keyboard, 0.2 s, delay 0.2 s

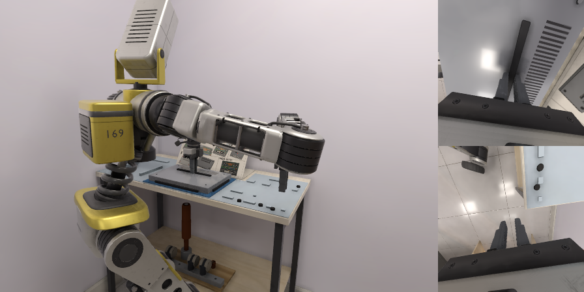R 216 295 789, 0 100 0, 40 0 92, 18. L -116 382 1217, 0 100 -1, 47 1 88, 13. Base. Camera 427, 1 20 98, 100 -3 0

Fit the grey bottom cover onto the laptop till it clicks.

L> z15
